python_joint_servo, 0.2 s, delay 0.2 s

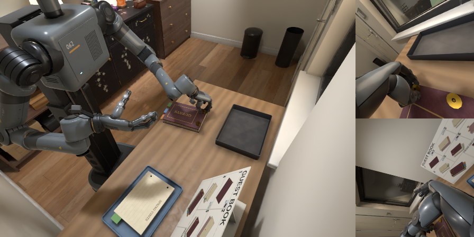R joints -33 22 8 134 -89 33 -127, 430 -171 364, 41 89 21, 87 -31 -38, 96, tips 17 -13 122, 29 106 123, 6 107 125, -18 107 121. L joints 24 26 -46 90 1 -84 88, 585 162 47, -2 -5 -100, -79 -61 5, 14, tips 16 -33 123, 25 -63 124, 6 -63 124, -14 -43 57. Torso joints 743. Camera 712 -590 812, -24 64 -73, 95 29 -5
right.servo_j([-0.574, 0.391, 0.133, 2.339, -1.552, 0.581, -2.224])
right.gripper.move(0.096)
right.move_thumb(0.017, -0.013, 0.122)
right.move_index(0.029, 0.106, 0.123)
right.move_middle(0.006, 0.107, 0.125)
right.move_ring(-0.018, 0.107, 0.121)
left.servo_j([0.412, 0.460, -0.800, 1.570, 0.014, -1.460, 1.536])
left.gripper.move(0.014)
left.move_thumb(0.016, -0.033, 0.123)
left.move_index(0.025, -0.063, 0.124)
left.move_middle(0.006, -0.063, 0.124)
left.move_ring(-0.014, -0.043, 0.057)
torso.move(0.743)

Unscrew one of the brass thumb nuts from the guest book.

right.servo_j([-0.575, 0.390, 0.132, 2.339, -1.551, 0.581, -2.226])
left.servo_j([0.585, 0.124, -0.620, 1.143, -0.048, -1.876, 2.153])
left.gripper.move(0.000)
left.move_thumb(0.023, -0.067, 0.107)
left.move_index(0.023, -0.044, 0.116)
left.move_middle(0.006, -0.046, 0.116)
